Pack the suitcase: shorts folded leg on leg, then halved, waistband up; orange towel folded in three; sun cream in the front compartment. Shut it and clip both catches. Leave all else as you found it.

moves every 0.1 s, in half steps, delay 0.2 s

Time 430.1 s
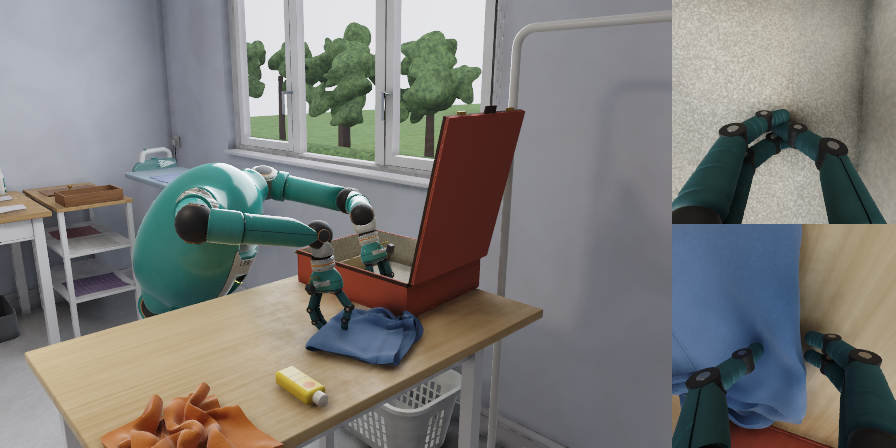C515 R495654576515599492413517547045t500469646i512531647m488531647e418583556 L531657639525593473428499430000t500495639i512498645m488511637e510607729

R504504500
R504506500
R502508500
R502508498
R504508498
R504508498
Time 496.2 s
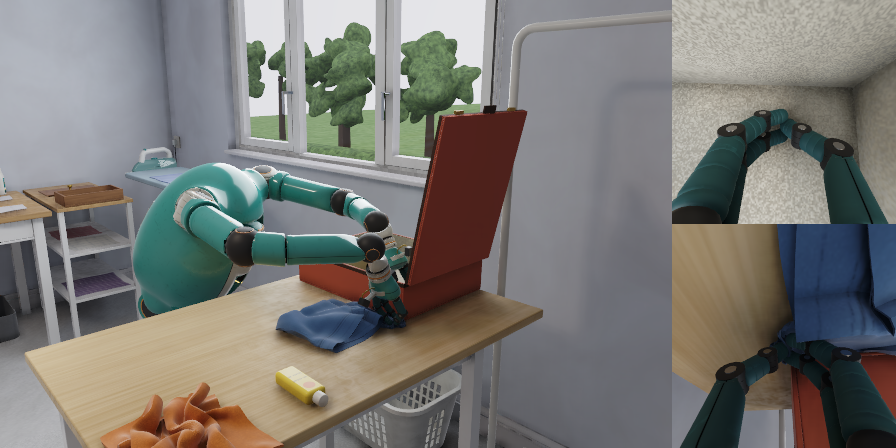C515 R535655582530592526435500576000t500497644i512510645m488506647e444600567 L547655618536584459424501435000t500505644i512496646m488498642e505605713

Lt500500499
L494544500
hold
Li500501500
L492544498m500496504
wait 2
R504502494502494498500
R506502494506488496500
R508502492508482494500
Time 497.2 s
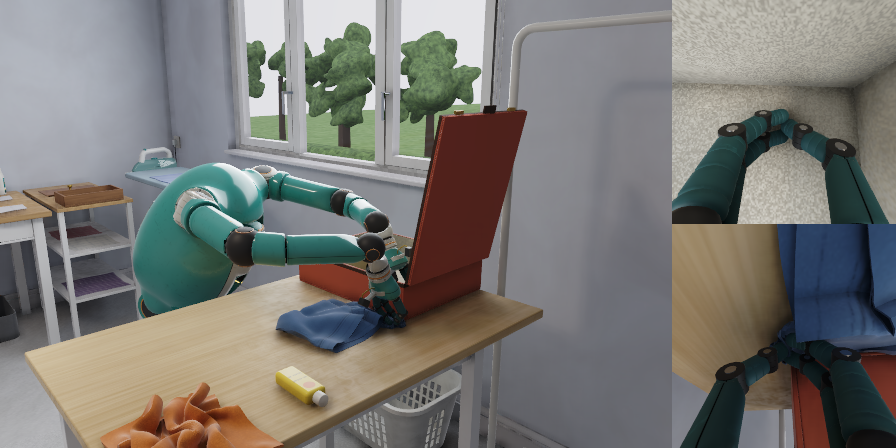C515 R535655582530591527433500575000t500497644i512510645m488506647e444600567 L547655618536584459424500435000t500505643i512497646m488498641e505605713

R510502492510476494500
R512502492512474494500 Lt500500501
R514502490510474494500 Lm500496505
R514502490510472492500
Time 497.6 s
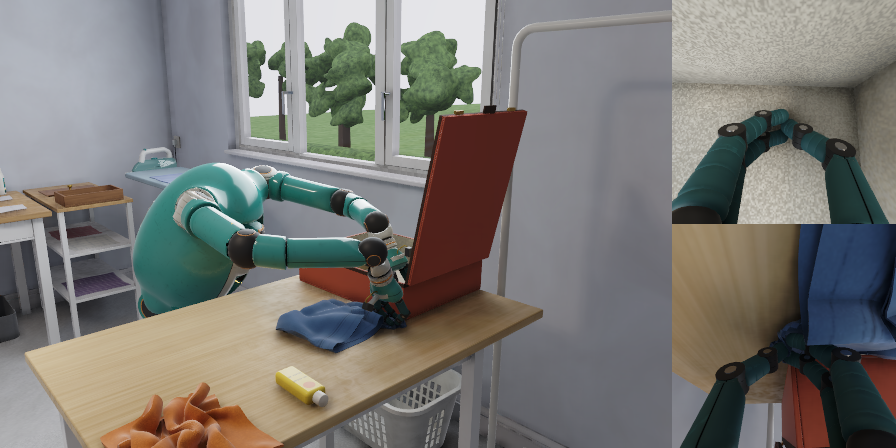C515 R536655582529588537424498564000t500497644i512510645m488506647e447603569 L547655618536584459424501435000t500505643i512497646m488498641e505605713

R514502490510472492500
R516500490510474492500 Lt500500499
R516502490510476494500
R512502490508482494500
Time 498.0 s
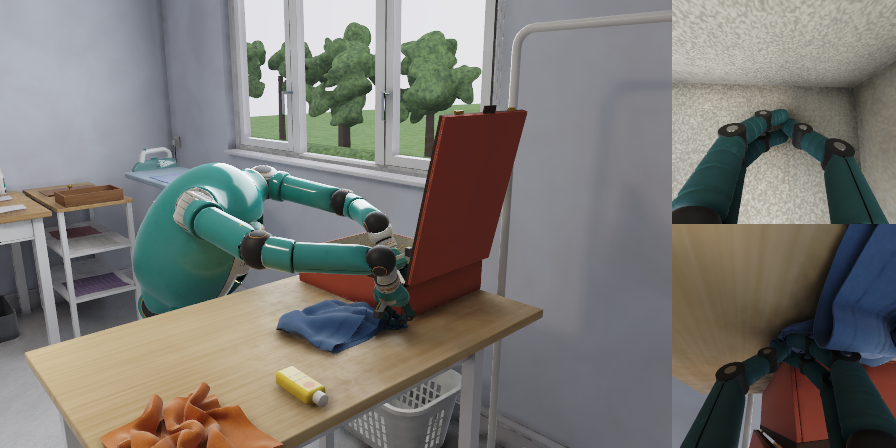C515 R538655581524584549412498547000t500497644i512510645m488507647e455604577 L547655618536584459424501435000t500506644i512497646m488498641e505605713

R506500494504488496500e560478574
hold
hold
hold
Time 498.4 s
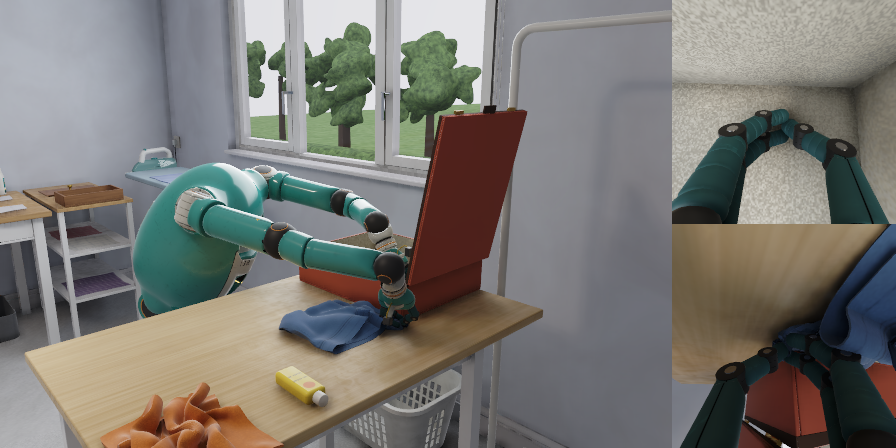C515 R539655581520580556407499536000t500497644i512510645m488507647e467601590 L547655618536584459424501435000t500506643i512497646m488498641e505605713

hold
R506502492498496494500e477508473
R504500494498490486500e454518441
R500500496495486480500 Lt500499500
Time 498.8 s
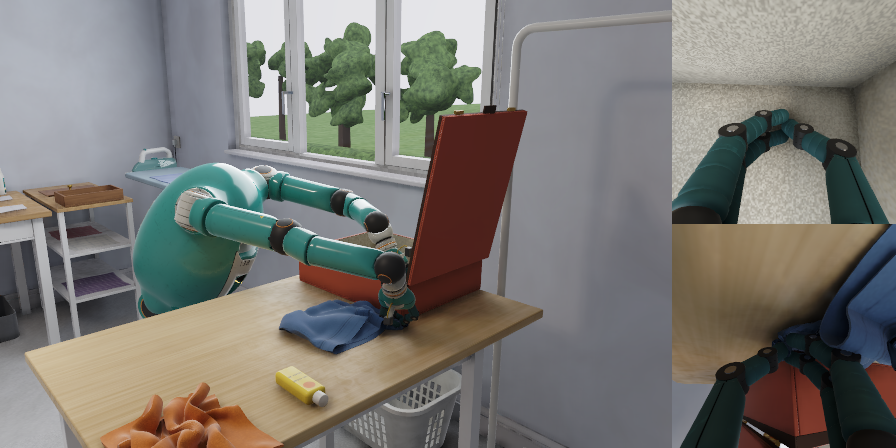C515 R539655581521581555406500534000t500497644i512510645m488507647e465602588 L547655618536584459424500435000t500506643i512497646m488498641e505605713

R500500496493482476500
R502500496493480474500
R502500496493478472500
R502500496491478472500 L492544498
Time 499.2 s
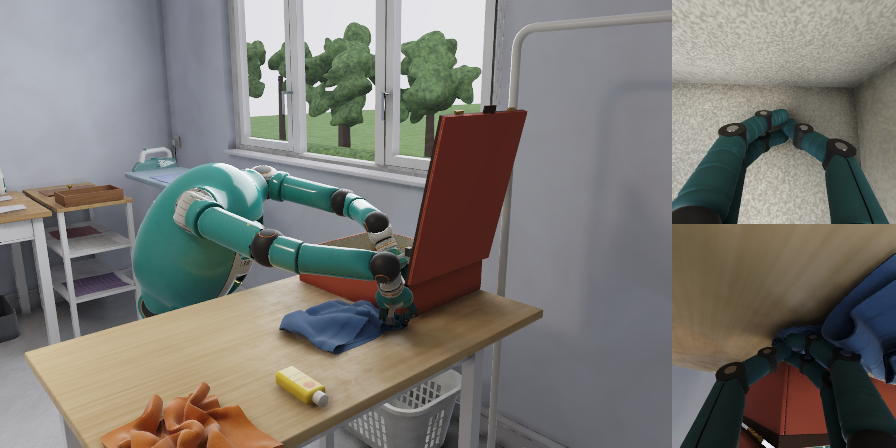C515 R539654581526580554404517521000t500497644i512510645m488507647e455605577 L547655618536584459424500435000t500506644i512497646m488498641e505605713

R502502496491478472500
R502502496493478472500
R502500496493478474500
R502502496491478474500
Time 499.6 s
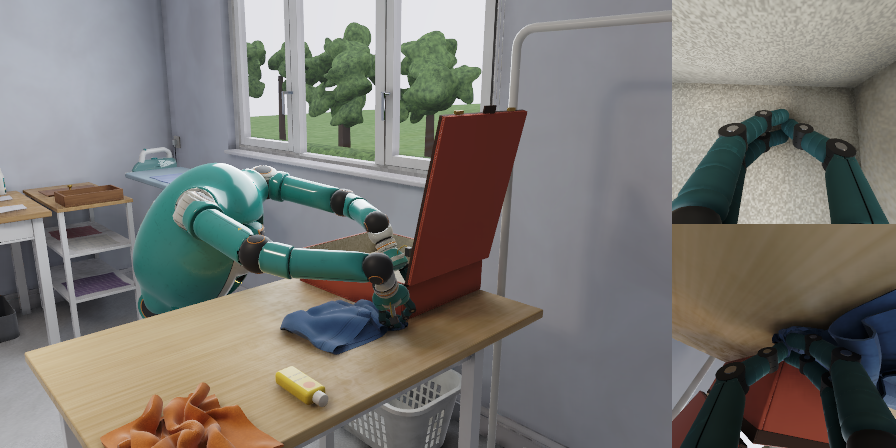C515 R538654582533577554408539501000t500497644i512510645m488507647e449607572 L547655618536584459424500435000t500506644i512497646m488498641e505605713

R502502496491478472500
R502502496493478472500
R502502496493478472500
R502502496491478472500
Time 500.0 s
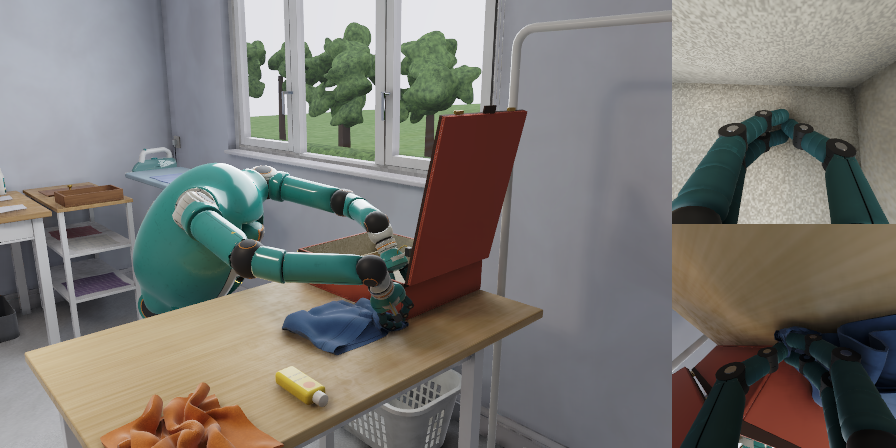C515 R538653582539574555418555484000t500497644i512510645m488506647e445609569 L547655618536584459424500435000t500506644i512497646m488498641e505605713

R500502496491478474500
R502502496489478474500
R502502498487476474500
R500502498485478476500
